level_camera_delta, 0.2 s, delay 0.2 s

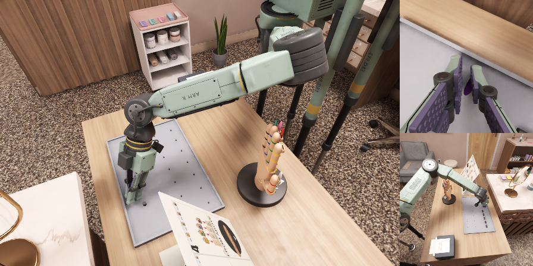R -206 622 350, -24 88 -41, -78 8 62, 10. Base. Camera 658, -3 74 67, 100 3 0

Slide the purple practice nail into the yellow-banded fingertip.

R497503508500485500500 B500500500
